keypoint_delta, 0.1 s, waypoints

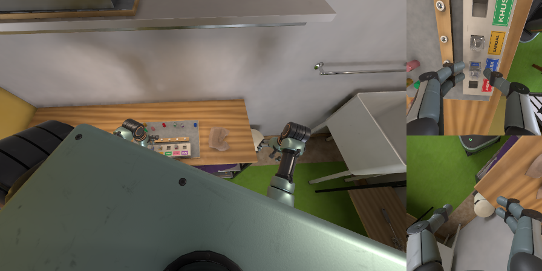R 342 702 234, 0 100 0, -76 0 65, 80, tips 0 -49 146, 12 48 146, -12 48 146. L -315 794 304, 0 100 0, 8 0 -100, 33, tips 0 26 145, 12 -25 146, -12 -25 146. Base. Head 22 64. Camera 865, 0 90 43, 100 0 0

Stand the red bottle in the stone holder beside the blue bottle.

R501500500501500496496500504t500500500i500500500m500500500 L495471507499501495499501504t500500500i500500500m500500500 B500500500 E500500
